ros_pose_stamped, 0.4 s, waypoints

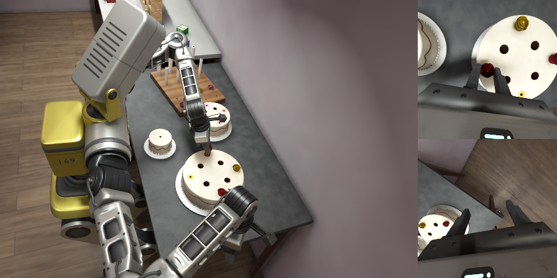R 360 -404 269, 12 -8 -99, -57 -82 0, 80. L 412 41 137, 33 -10 -94, -29 -96 0, 29. Base. Camera 105 -681 1062, 26 62 -74, 96 -23 14
right_pose: {position: {x: 0.3600, y: -0.4037, z: 0.2690}, orientation: {x: 0.951, y: -0.300, z: 0.067, w: 0.019}}
right_gripper: {position: 0.0800}
left_pose: {position: {x: 0.4122, y: 0.0412, z: 0.1373}, orientation: {x: 0.975, y: -0.142, z: 0.171, w: 0.026}}
left_gripper: {position: 0.0292}
base: {forward: 0.0000, left: 0.0000, turn_left: 0.000}

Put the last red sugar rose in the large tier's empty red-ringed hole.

right_pose: {position: {x: 0.3599, y: -0.4035, z: 0.2689}, orientation: {x: 0.951, y: -0.300, z: 0.067, w: 0.019}}
left_pose: {position: {x: 0.4126, y: 0.0414, z: 0.1118}, orientation: {x: 0.975, y: -0.142, z: 0.171, w: 0.026}}
left_gripper: {position: 0.0271}
base: {forward: -0.0003, left: 0.0000, turn_left: 0.000}
